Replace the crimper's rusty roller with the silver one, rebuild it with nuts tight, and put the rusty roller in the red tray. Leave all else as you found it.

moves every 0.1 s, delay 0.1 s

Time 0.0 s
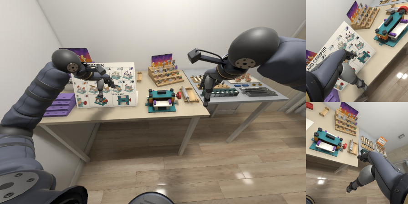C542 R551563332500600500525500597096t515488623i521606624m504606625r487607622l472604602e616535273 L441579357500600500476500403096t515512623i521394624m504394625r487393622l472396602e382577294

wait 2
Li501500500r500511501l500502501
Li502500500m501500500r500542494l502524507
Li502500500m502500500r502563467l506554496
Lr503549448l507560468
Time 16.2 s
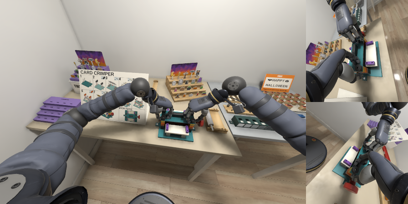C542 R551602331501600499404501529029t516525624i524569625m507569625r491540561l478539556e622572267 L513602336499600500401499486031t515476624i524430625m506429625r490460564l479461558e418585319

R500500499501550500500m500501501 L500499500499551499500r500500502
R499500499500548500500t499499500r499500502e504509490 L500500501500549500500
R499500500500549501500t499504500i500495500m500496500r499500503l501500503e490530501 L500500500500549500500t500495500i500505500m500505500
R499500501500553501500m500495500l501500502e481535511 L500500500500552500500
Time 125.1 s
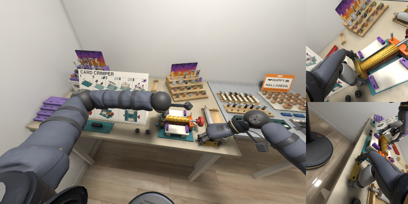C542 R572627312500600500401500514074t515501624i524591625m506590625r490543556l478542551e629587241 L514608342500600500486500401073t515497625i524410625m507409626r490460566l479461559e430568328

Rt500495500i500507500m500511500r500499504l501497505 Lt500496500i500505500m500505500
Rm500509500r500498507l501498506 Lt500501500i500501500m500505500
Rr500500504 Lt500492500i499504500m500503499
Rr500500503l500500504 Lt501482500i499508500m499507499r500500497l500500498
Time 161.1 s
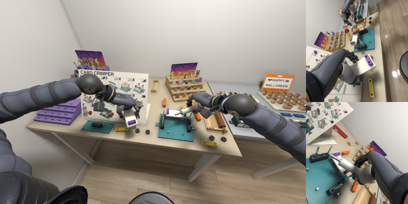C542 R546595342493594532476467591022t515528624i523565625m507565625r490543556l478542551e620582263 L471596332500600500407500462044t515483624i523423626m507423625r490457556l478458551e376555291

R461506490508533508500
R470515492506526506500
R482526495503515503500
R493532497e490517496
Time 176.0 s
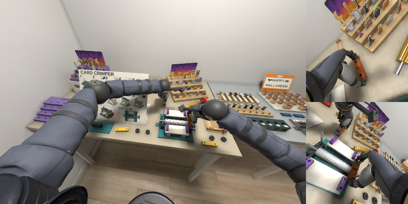C542 R552612337500600500513500599071t515504624i524589625m506589625r490542556l478542551e613587269 L521623389500600500486500401076t515499624i524407626m507407625r490460566l478461559e445560330

Rt500496500i500504500m500504500 Lt500495500i500504500m500505500
Rt500494500i500506500m500506500r500500503l500500503 L500500500t500495500i500504500m500505500
Rr500499504l500499503 Lt500495500i500504500m500505500
Rr500499507l501498506 Lt500501500i500499500m500499500
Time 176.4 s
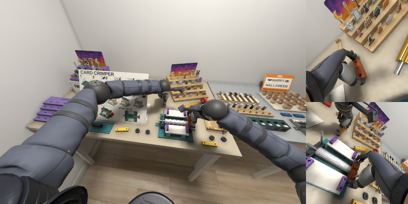C542 R552612337500600500513500599083t515498624i524596626m507595625r490541559l478541553e613587269 L521623389500600500486500401069t515495624i524411625m507411625r490460566l478461559e445560330

Rl500499503 Lt500491500i500503500m500504500r500500499
Rr500499504l500500503 Lt500481499i499508500m500508499r500500497l500500497
Rr500500502l500500502 Lt501475498i499512500m499512498l501500497
R500498500r500500502 Lr500500497
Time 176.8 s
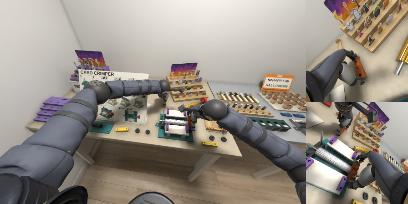C542 R552612337500600500513500599084t515497624i524596626m507596625r490540564l478540558e613587269 L521623389500600500486500401067t515493624i523411625m506411625r490460563l479461557e445560330

R500489499 Lt502475498i499513500m500514499r500500497l501499498
R500478500l501500501 Lr500500497l501499498
R501468505 Lr500500497l500500498
R504464512500498500500t500504500i500496500m500496500l500499501 L500499500t501475497m500513498r500500497l500500498
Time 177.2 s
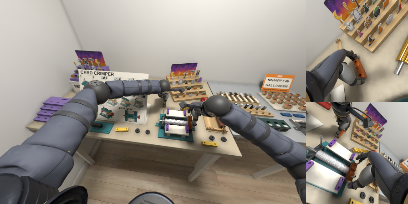C542 R552603337500600500514500599084t515497624i524596626m507596625r490540566l479540559e613583272 L521623389500600500486500401066t515494624i523412626m507412626r491460560l479460554e445560330

R509473529500490499500t500512500i500488500m500488500e500480510 L500495500
R514486545500483498500m500488500 L500489500r500499498l500499498
R518495554500480497500t500511500i500489500m500488500 L500481500
R519500558501479497500t500511500i500488500m500488500 L500472500
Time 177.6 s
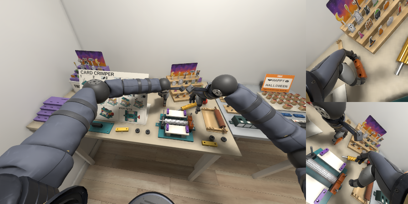C542 R558595355503600500492501600059t515509625i524583626m506583625r490540566l478539560e611576277 L521619389500600500486500401066t515493624i523412626m507412626r491459557l479459552e445558330

R518502558502480497500t500510500m500495500e491496508 L500464500r499499499l500499499e499480500
R517505553502481497500t500508500m500495500e481489520 L500460500e500477499
R513515540501486497500t500503500m500497500 L499459498
R509527526501492498500t500499500i499498500m500499500 L498461493r500498499
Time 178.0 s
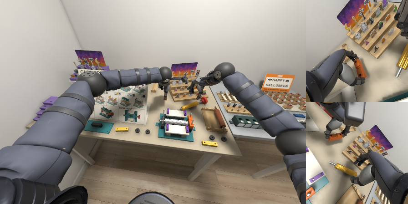C542 R565598377506600502466501594040t515519625i524574626m506575626r490540566l478539560e604572285 L521602389500600501486501401066t515493624i523412626m507412626r490459557l478458551e443549330

R504537512501496499500t501506499i499496499m500496499r500500499l501500499 L497470478
R502538503t500501500i500499500m500499500r500500501l501500500 L496479463
R500532500i500501500 L493490452e479487496
R500524499r500500501 L491497446
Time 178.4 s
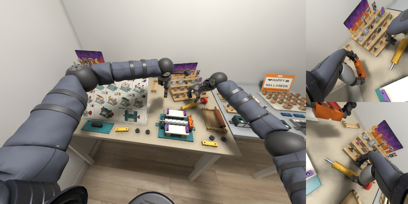C542 R566613380507600502462500593037t515521624i524572625m506573625r490540566l479539559e601579284 L519592375500600501486501401066t515493624i523412626m507412626r490457556l478458551e436542329

R499513499 L491500444
L492500445499499501500
R500500500 L493500449e493494498
L494501455e495496499
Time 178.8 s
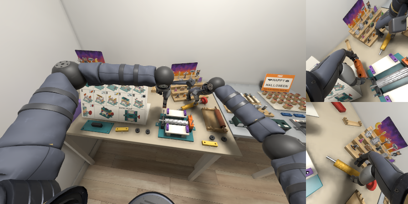C542 R566616380507600503462500593038t515520625i523573625m506573625r490540566l479539560e601580284 L516592351500600501486501401066t515493624i523412626m507412626r490457556l478458551e431540327

L495506469e497500500
L497509483e501501500
L499507493
hold
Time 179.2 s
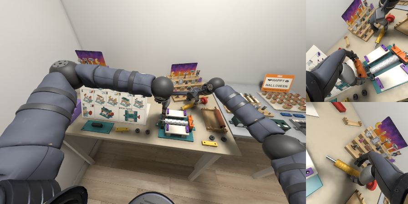C542 R566616380507600503462500593038t515520625i523573625m506573625r490540566l479539560e601580284 L514594342500600500487500401066t515493624i523412626m507412626r490457556l478458551e430540327

hold
hold
L500501499500501500500
L500503498
